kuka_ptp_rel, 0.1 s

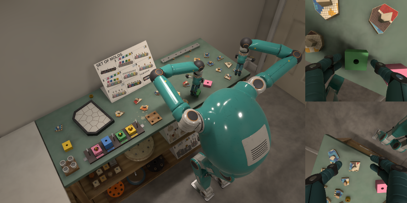R joints -38 91 86 134 -69 99 100, 287 -390 108, 0 -1 -100, -51 86 0, 67, tips 0 -43 145, 12 42 147, -12 42 147. L joints 134 32 -86 108 -77 78 40, 370 -73 36, 0 0 -100, 45 -89 0, 69, tips 0 44 145, 12 -43 147, -12 -42 147. Torso joints 353. Base. Camera -495 777 1354, 56 -32 -76, -56 -82 -7

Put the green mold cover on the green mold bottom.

R: GRIP(68.1)
L: PTP_REL {A1 -0.44, A2 -0.21, A3 -0.39, A4 -0.01, A5 -0.59, A6 -0.37, A7 0.11}
L: GRIP(69.7)
